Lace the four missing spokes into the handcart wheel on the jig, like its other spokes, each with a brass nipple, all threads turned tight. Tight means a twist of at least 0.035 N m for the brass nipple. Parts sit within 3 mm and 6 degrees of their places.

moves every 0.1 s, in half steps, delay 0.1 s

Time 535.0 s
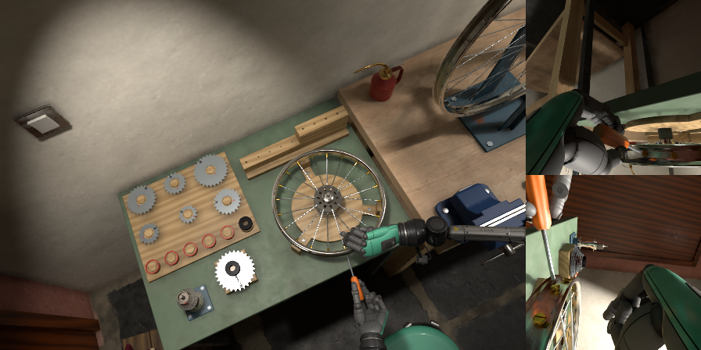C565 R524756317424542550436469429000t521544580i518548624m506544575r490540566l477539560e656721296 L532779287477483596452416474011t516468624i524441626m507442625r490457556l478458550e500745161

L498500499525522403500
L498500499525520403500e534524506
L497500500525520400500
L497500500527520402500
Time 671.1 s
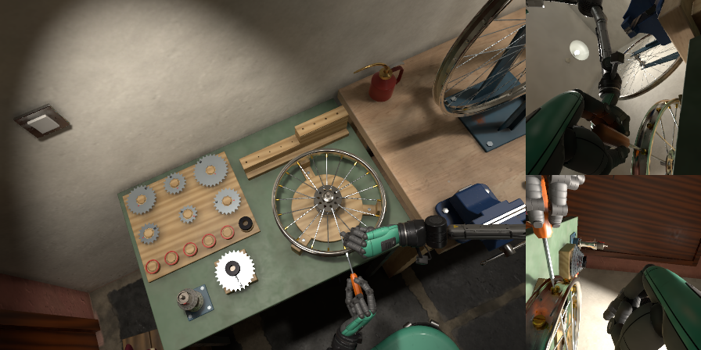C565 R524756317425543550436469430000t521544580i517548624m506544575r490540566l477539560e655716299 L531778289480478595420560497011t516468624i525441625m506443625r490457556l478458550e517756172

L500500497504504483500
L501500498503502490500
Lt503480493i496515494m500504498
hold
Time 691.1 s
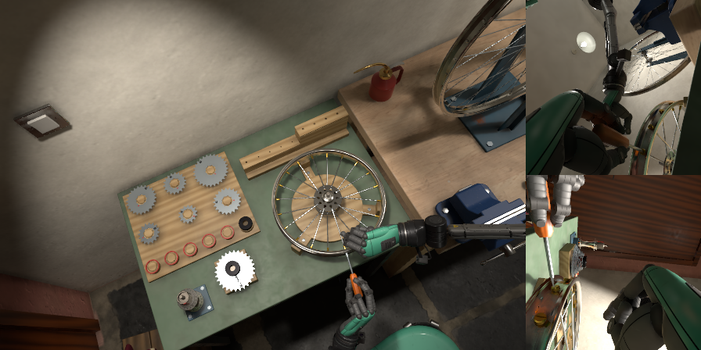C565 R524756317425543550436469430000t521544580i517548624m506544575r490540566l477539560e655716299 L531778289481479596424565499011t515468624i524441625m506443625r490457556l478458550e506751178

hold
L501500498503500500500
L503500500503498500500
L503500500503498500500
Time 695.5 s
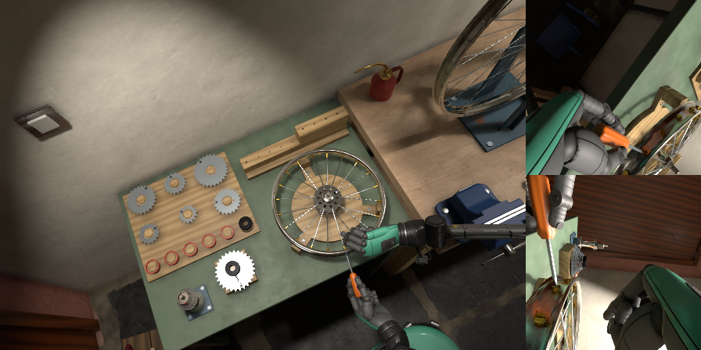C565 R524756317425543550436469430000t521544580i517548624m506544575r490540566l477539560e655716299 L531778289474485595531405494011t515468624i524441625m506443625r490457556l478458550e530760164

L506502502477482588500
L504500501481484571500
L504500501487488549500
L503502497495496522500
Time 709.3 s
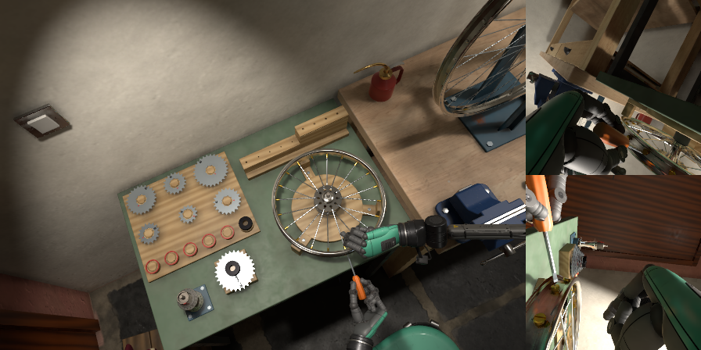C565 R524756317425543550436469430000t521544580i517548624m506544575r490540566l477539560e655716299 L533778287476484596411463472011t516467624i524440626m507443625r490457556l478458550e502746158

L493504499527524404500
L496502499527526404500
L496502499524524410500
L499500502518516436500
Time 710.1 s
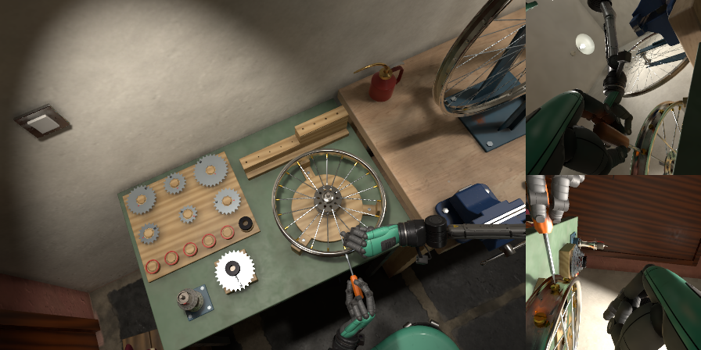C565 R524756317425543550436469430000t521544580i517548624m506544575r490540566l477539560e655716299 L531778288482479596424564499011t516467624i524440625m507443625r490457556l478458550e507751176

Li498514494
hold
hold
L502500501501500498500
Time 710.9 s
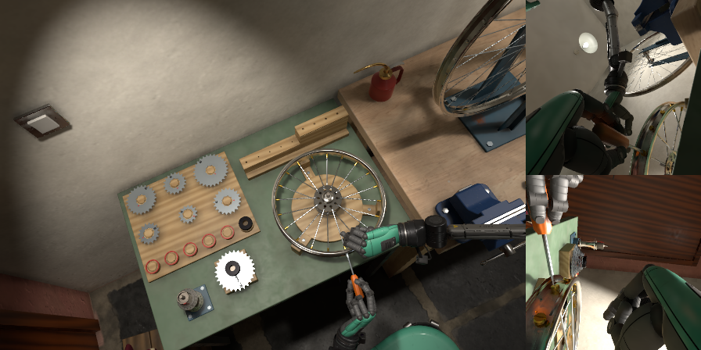C565 R524756317425543550436469430000t521544580i517548624m506544575r490540566l477539560e655716299 L531778288481478596424565500011t515468624i524441625m507443625r490457556l478458550e508752177

hold
Lt503480493i497515495
hold
L501500498501502498500
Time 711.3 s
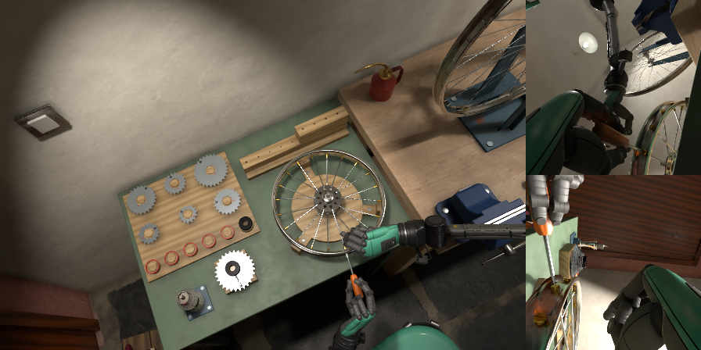C565 R524756317425543550436469430000t521544580i517548624m506544575r490540566l477539560e655716299 L531778288481478596424565500011t515468624i524441625m507442625r490457556l478458550e508752177

hold
L502500501501500498500
hold
L500498500501500498500
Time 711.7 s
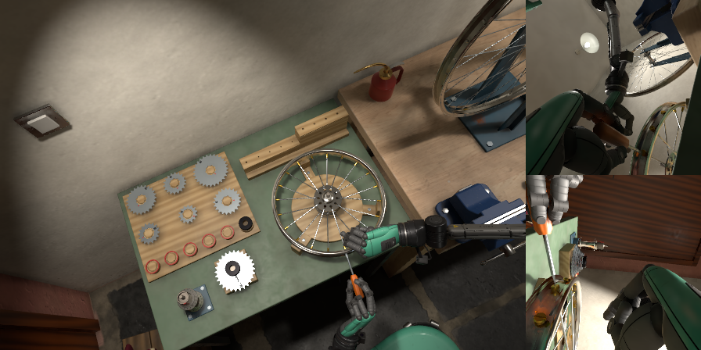C565 R524756317425543550436469430000t521544580i517548624m506544575r490540566l477539560e655716299 L531778288482477596425566501011t515468624i524441626m507443625r490457556l478458550e508752178

L499498502
hold
hold
L502500501
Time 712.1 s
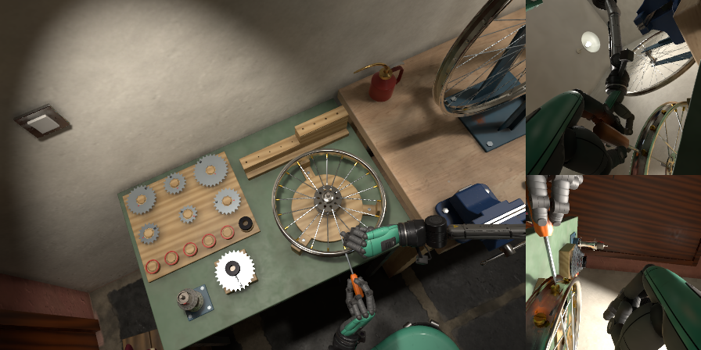C565 R524756317425543550436469430000t521544580i517548624m506544575r490540566l477539560e655716299 L531778288482477596425567502011t515468624i524441626m507443625r490457556l478458550e509752178

hold
hold
L500500500499498502500
L499500502499498504500
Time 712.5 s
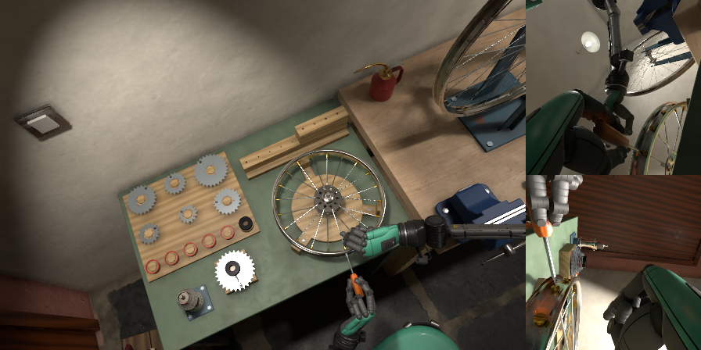C565 R524756317425543550436469430000t521544580i517548624m506544575r490540566l477539560e655716299 L531778289482477596425566502011t515468624i524441626m507443625r490457556l478458550e509752178

hold
hold
L500498503499500502500
L500498503499500504500
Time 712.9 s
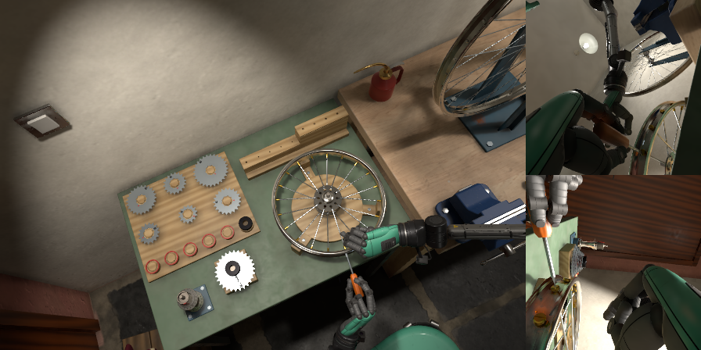C565 R524756317425543550436469430000t521544580i517548624m506544575r490540566l477539560e655716299 L531778289481477596424565501011t515468624i524441626m507443625r490457556l478458550e508752178

L499498502499498507500
L497498503498498509500e489492501
L500498503495496515500
L500498503496496520500
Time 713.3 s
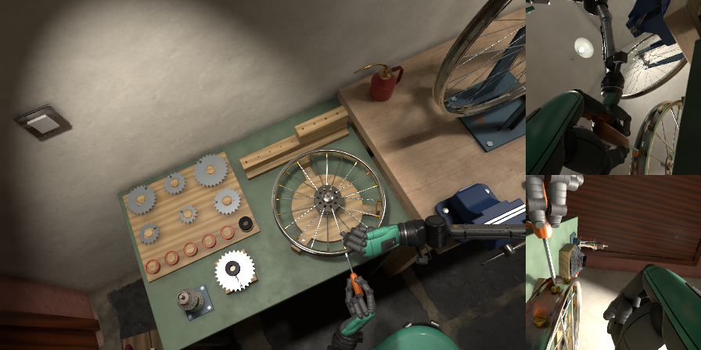C565 R524756317425543550436469430000t521544580i517548624m506544575r490540566l477539560e655716299 L531778289482477596420560499011t515468624i524441626m507443625r490457556l478458550e507751178

L499498502497498516500
hold
L500498503
hold
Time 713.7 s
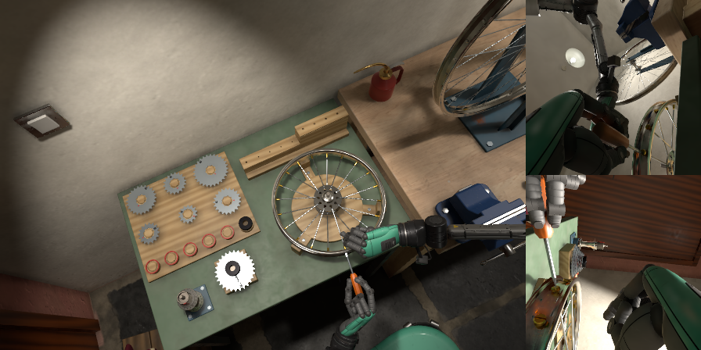C565 R524756317425543550436469430000t521544580i517548624m506544575r490540566l477539560e655716299 L531778289482478596415553496011t515468624i524441626m507443625r490457556l478458550e505750176

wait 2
L499500502502502491500
L500500500506504481500
L501500498505504478500
L501500498503504481500
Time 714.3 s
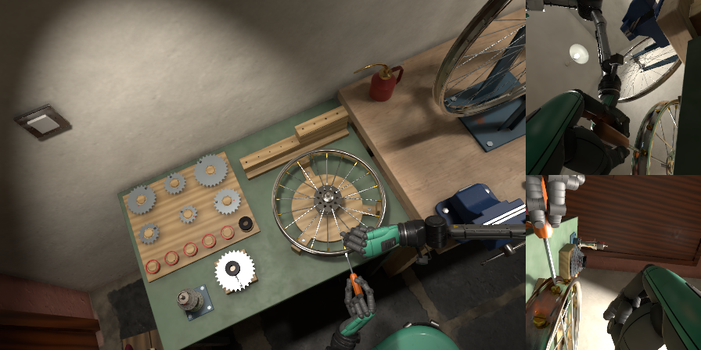C565 R524756317425543550436469430000t521544580i517548624m506544575r490540566l477539560e655716299 L531778289482477596419558499011t515468624i524441626m507443625r490457556l478458550e506751177

hold
hold
hold
hold
L498498499501504498500
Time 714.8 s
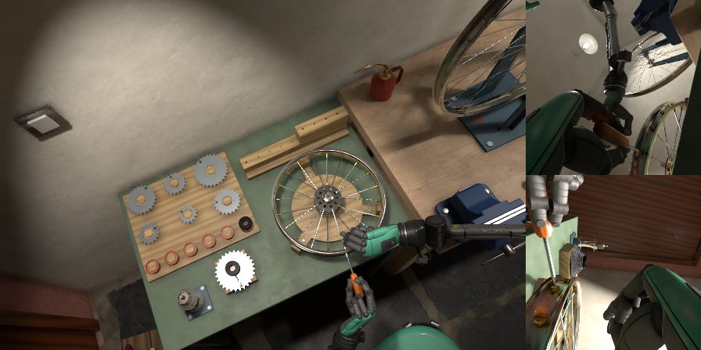C565 R524756317425543550436469430000t521544580i517548624m506544575r490540566l477539560e655716299 L531778289482477596424565501011t515468624i524441626m507443625r490457556l478458550e508751178

L497498497500506497500
L497498500498504499500
hold
Lt504480494i497515494m499505498
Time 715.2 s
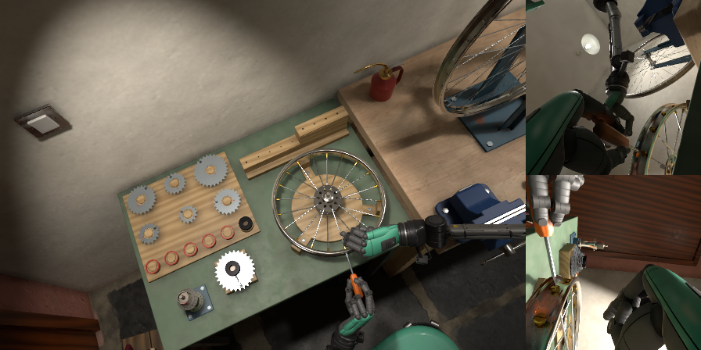C565 R524756317425543550436469430000t521544580i517548624m506544575r490540566l477539560e655716299 L531778289484478596425566503011t515468624i524441626m507443625r490457556l478458550e507751179

L500500500
hold
hold
L500500503500500503500
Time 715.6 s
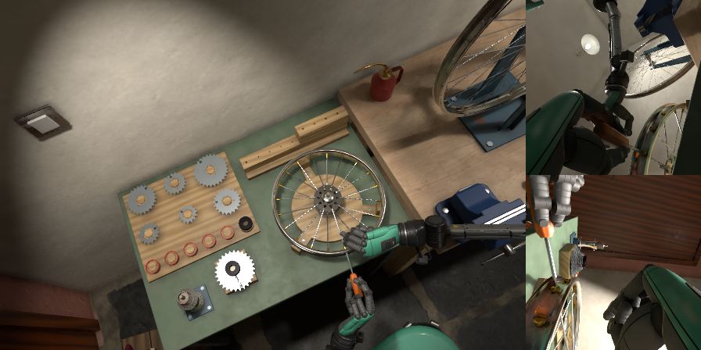C565 R524756317425543550436469430000t521544580i517548624m506544575r490540566l477539560e655716299 L531778289484478596425566503011t516468624i523440626m506443625r490457556l478458550e507751179

hold
hold
L499498502499500502500t502480493
L499498502498498506500
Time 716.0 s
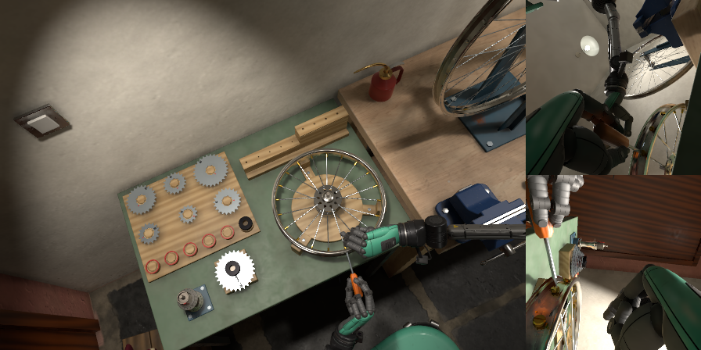C565 R524756317425543550436469430000t521544580i517548624m506544575r490540566l477539560e655716299 L531778289485477596424565503011t516468624i523440626m506443625r490457556l478458550e507751179

L497498503498498511500
L499498504497496519500
L500498503495494522500
L500498503495496515500
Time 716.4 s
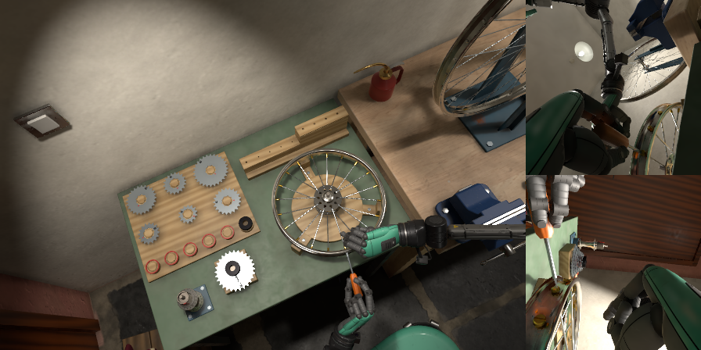C565 R524756317425543550436469430000t521544580i517548624m506544575r490540566l477539560e655716299 L531778289485478596419558501011t516468624i523440626m506443625r490457556l478458550e505750177

hold
hold
hold
L499498502502502491500t501480493
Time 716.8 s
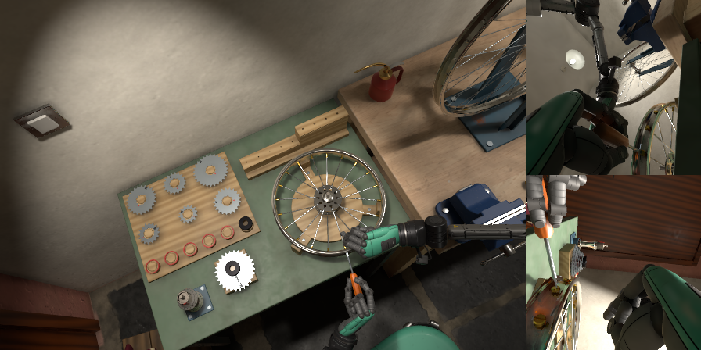C565 R524756317425543550436469430000t521544580i517548624m506544575r490540566l477539560e655716299 L531778289485479597415553498011t516468624i523440626m506443625r490457556l478458550e504749176

L498498499504504483500
L500500500504504480500
L501500498504504483500
L501500498503502490500
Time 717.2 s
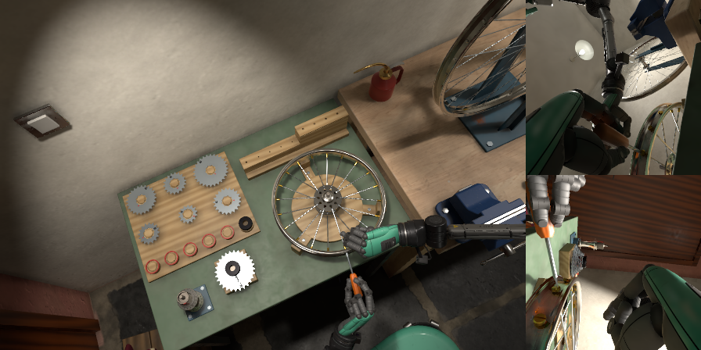C565 R524756317425543550436469430000t521544580i517548624m506544575r490540566l477539560e655716299 L531778289485478596422562502011t515468624i523440626m506443625r490457556l478458550e506750177

hold
hold
hold
L501500498497500500500
L503500497494498498500
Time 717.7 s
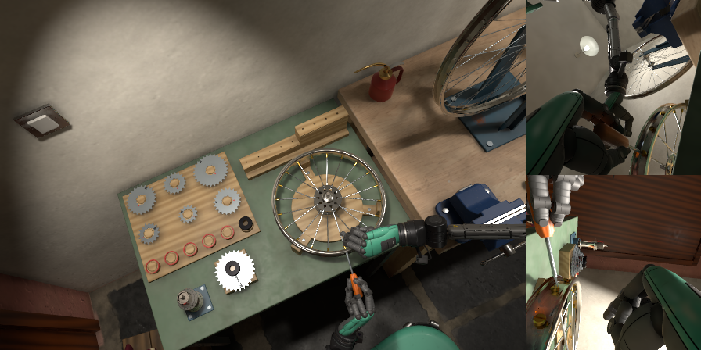C565 R524756317425543550436469430000t521544580i517548624m506544575r490540566l477539560e655716299 L531778289484478596424564503011t515468624i523440626m506443625r490457556l478458550e507751178

hold
hold
hold
L502500501501500496500
L500500503504500493500
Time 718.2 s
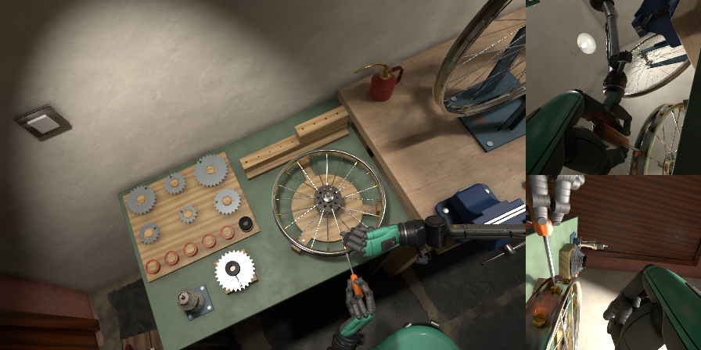C565 R524756317425543550436469430000t521544580i517548624m506544575r490540566l477539560e655716299 L531778288483480597424565500011t515468624i523440626m506443625r490457556l478458550e507751177

L500498503502500494500
Lt500480493i498515494
hold
L500500500
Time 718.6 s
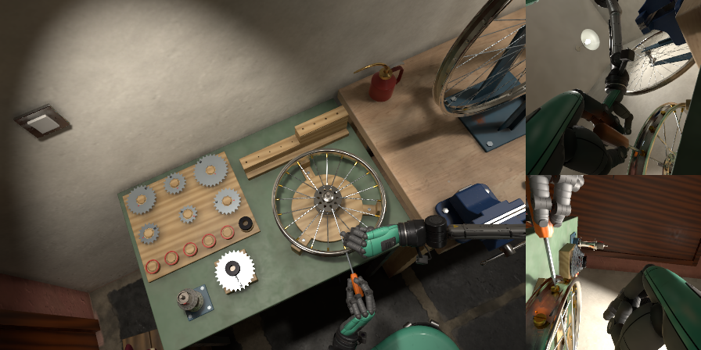C565 R524756317425543550436469430000t521544580i517548624m506544575r490540566l477539560e655716299 L531778289483480596427568501011t515468624i523440626m506443625r490457556l478458550e508752178

hold
L500500503
Lt503481493
hold
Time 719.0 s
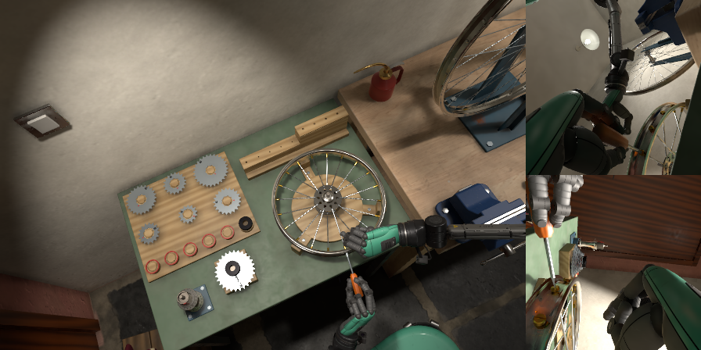C565 R524756317425543550436469430000t521544580i517548624m506544575r490540566l477539560e655716299 L531778289482480596427568501011t513467624i523441626m506442625r490457556l478458550e508752178

L500500500499500502500
L500500500499500504500
hold
L499498502
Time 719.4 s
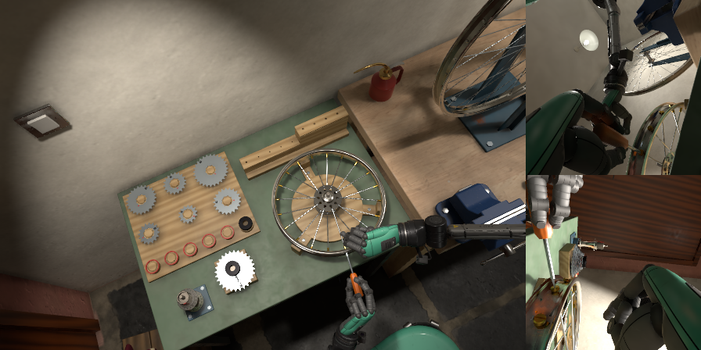C565 R524756317425543550436469430000t521544580i517548624m506544575r490540566l477539560e655716299 L531778289483480596426567501011t513468624i523441625m506442625r490457556l478458550e508751178

L500498503498498506500
L499498502498498511500
L499498502496496517500t504481493e480490493
L500498503495496522500
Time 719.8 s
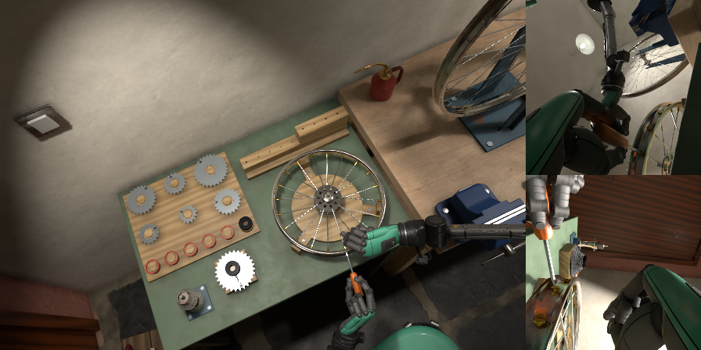C565 R524756317425543550436469430000t521544580i517548624m506544575r490540566l477539560e655716299 L531778289483480596423564500011t513468624i523441625m506442625r490457556l478458550e507751177

L499498502497496516500
hold
hold
hold
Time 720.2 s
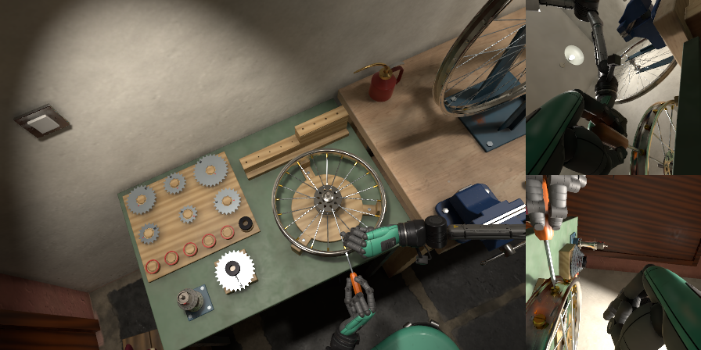C565 R524756317425543550436469430000t521544580i517548624m506544575r490540566l477539560e655716299 L531778289482480596416555496011t514468624i523441625m506442625r490457556l478458550e504749176

L502498501493496520500
L503498503486488544500
L503496503481482568500
L504496501475478587500
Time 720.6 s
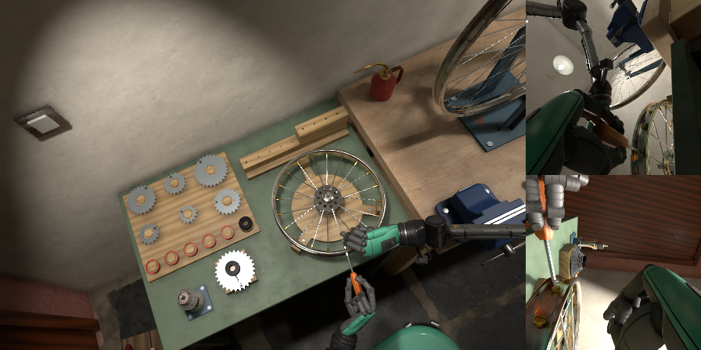C565 R524756317425543550436469430000t521544580i517548624m506544575r490540566l477539560e655716299 L531778290482482597411545492011t514468624i523441625m506443625r490457556l478458550e501748172

L504496501473476596500
L504498501473478598500
L504500501472480600500
L504500501472482600500
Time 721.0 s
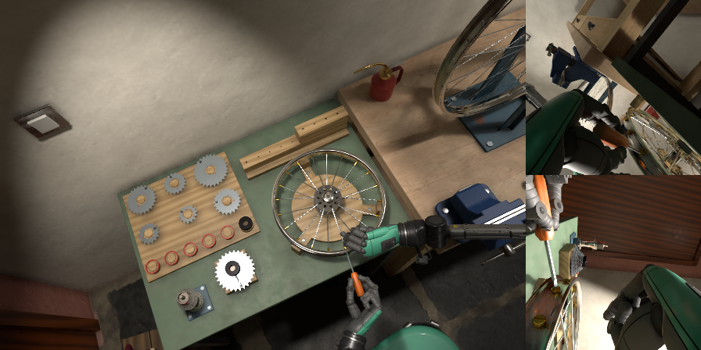C565 R524756317425543550436469430000t521544580i517548624m506544575r490540566l477539560e655716299 L532778290476485596408471472011t515468624i523441625m506443625r490457556l478458550e500746161

L500500500472480600500
L497502500472478597500
L497502500472476597500e582540521
L502502501473478598500
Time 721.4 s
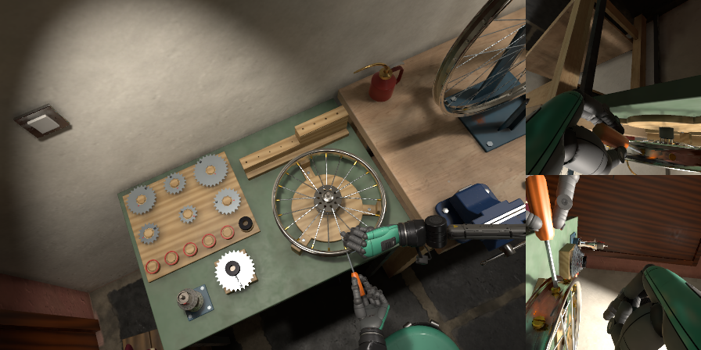C565 R524756317425543550436469430000t521544580i517548624m506544575r490540566l477539560e655716299 L532778290473485595458413475011t515468624i523441626m506443625r490457556l478458550e515754159

L502502501473478598500
L503502503473478598500
L504502501473478598500
L504500501474480594500
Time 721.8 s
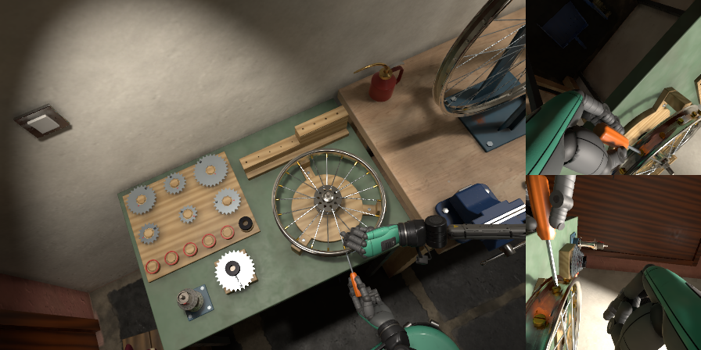C565 R524756317425543550436469430000t521544580i517548624m506544575r490540566l477539560e655716299 L531778290470483594532406493011t515468624i523441626m506443625r490457556l478458550e528760167

L504500501479484577500
L503502503486488556500
L502502501492492530500
L502500501
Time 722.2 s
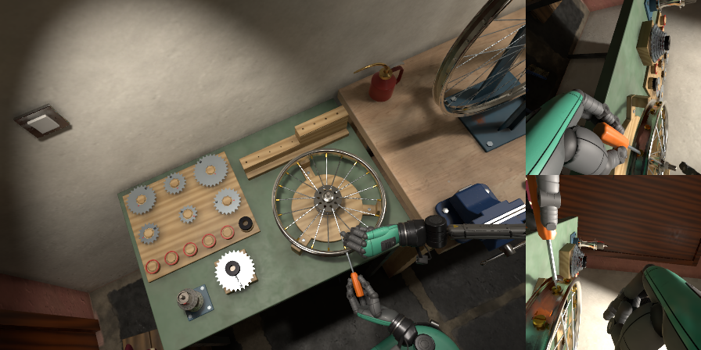C565 R524756317425543550436469430000t521544580i517548624m506544575r490540566l477539560e655716299 L532778290469480593579439513011t515468624i523441626m506443625r490457556l478458550e533761176

hold
hold
L500500500
L500500500497498513500
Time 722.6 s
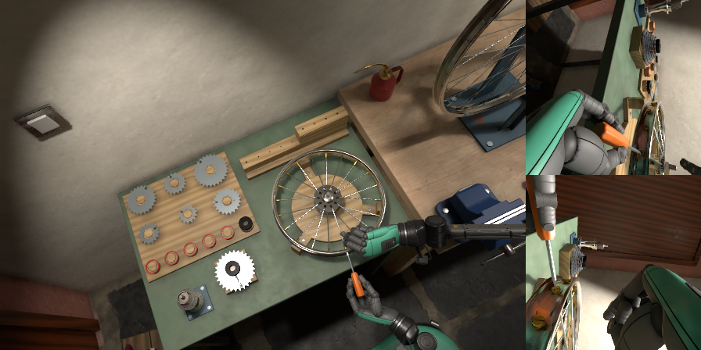C565 R524756317425543550436469430000t521544580i517548624m506544575r490540566l477539560e655716299 L532778290469480593581443515011t516468624i523441626m506443625r490457556l478458550e534761177

L499500502490494536500
L499500502487490552500
L499500502486488556500
L499500502488490545500
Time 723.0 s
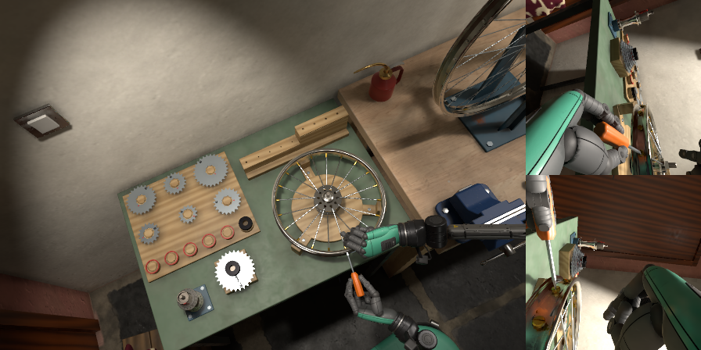C565 R524756317425543550436469430000t521544580i517548624m506544575r490540566l477539560e655716299 L532778290470478593591464521011t516468624i523441626m506444625r490457556l478458550e535761181

Lt498481493m500502499
L500498500499498504500
hold
hold
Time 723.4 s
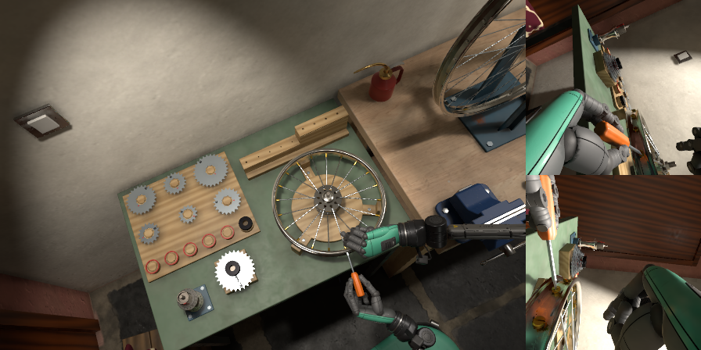C565 R524756317425543550436469430000t521544580i517548624m506544575r490540566l477539560e655716299 L532778290470477593595483527011t519468624i523440626m506445624r490457556l478458550e536760184

Lt495481494
hold
L499500502498498511500
L499500502492494530500t494481493m500501500
L499498502492494530500
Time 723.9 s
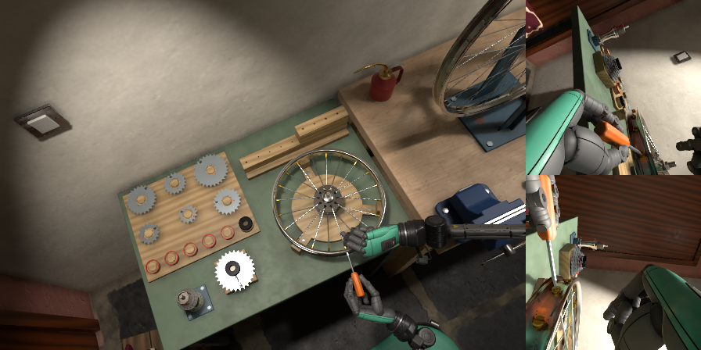C565 R524756317425543550436469430000t521544580i517548624m506544575r490540566l477539560e655716299 L532778290470477593595486527011t518468624i523440626m506445624r490457556l478458550e536760185

L500498503494496516500
hold
hold
Lt493481493i498517493m501500500
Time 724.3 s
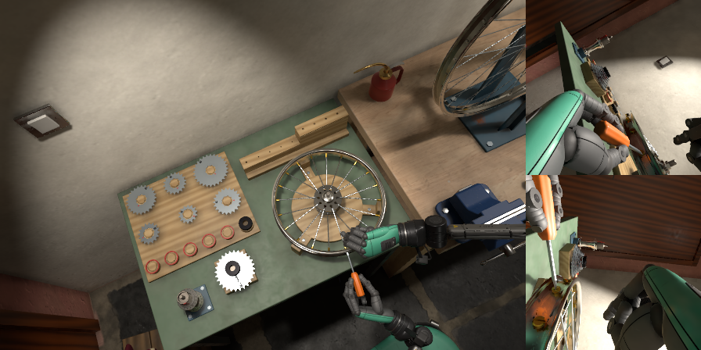C565 R524756317425543550436469430000t521544580i517548624m506544575r490540566l477539560e655716299 L532778290470477593595501531010t517467624i523439626m505445624r490457556l478458550e536760187

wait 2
L500498500508506475500
L500498500516512448500
L502498501518514436500
L500498500517514438500
